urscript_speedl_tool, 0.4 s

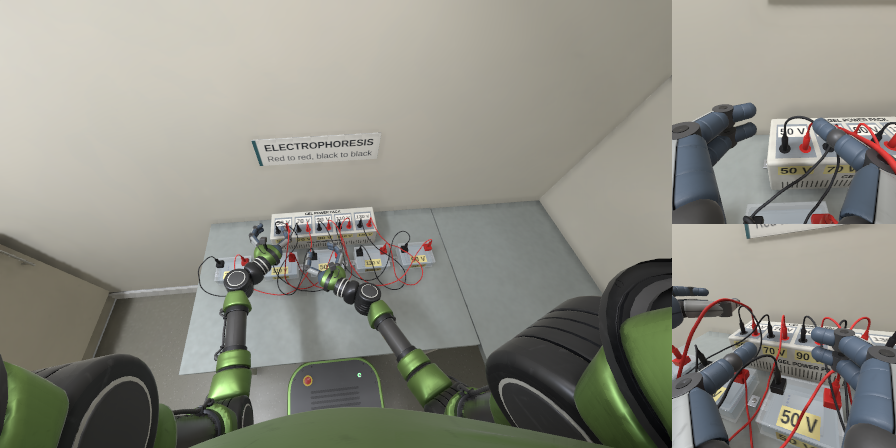R -56 781 405, -39 7 92, 92 -5 39, 57, tips 0 -38 138, 12 36 139, -12 37 139. L -229 759 481, -6 14 99, 99 9 5, 59, tips 0 40 139, 12 -37 139, -12 -37 139. Base. Camera 1782, 0 84 55, 100 0 0

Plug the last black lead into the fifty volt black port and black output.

speedl(in_tool([-0.024, 0.121, -0.103, -0.41, -0.52, 0.21]), a=5) # right
rq_move(105) # right
set_thumb([0.000, -0.003, 0.003]) # right
set_index([0.000, 0.010, 0.005]) # right
set_middle([0.000, 0.010, 0.006]) # right
speedl(in_tool([-0.027, -0.025, -0.119, -0.31, -0.39, 0.01]), a=5) # left
rq_move(91) # left
set_thumb([0.000, 0.001, 0.006]) # left
set_index([0.000, -0.009, 0.005]) # left
set_middle([0.000, -0.009, 0.005]) # left
set_base([0.000, 0.000, 0.000])
